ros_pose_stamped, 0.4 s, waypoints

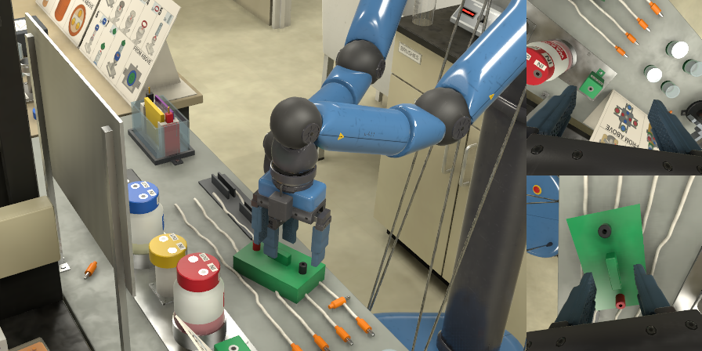R 553 40 83, 0 -1 -100, 93 36 -1, 50. L 678 252 270, 0 0 -100, -47 88 0, 94. Base. Camera 1275 1120 1085, -45 -71 -55, -86 52 3
right_pose: {position: {x: 0.5530, y: 0.0395, z: 0.0826}, orientation: {x: -0.567, y: -0.824, z: 0.003, w: 0.000}}
right_gripper: {position: 0.0503}
left_pose: {position: {x: 0.6783, y: 0.2524, z: 0.2697}, orientation: {x: 0.244, y: -0.970, z: 0.001, w: 0.000}}
left_gripper: {position: 0.0940}
base: {forward: 0.0000, left: 0.0000, turn_left: 0.000}

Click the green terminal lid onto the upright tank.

right_pose: {position: {x: 0.5523, y: 0.0382, z: 0.0526}, orientation: {x: -0.567, y: -0.824, z: -0.001, w: -0.001}}
right_gripper: {position: 0.0303}
left_pose: {position: {x: 0.6783, y: 0.2520, z: 0.2698}, orientation: {x: 0.244, y: -0.970, z: 0.001, w: 0.000}}
base: {forward: 0.0000, left: 0.0001, turn_left: 0.000}
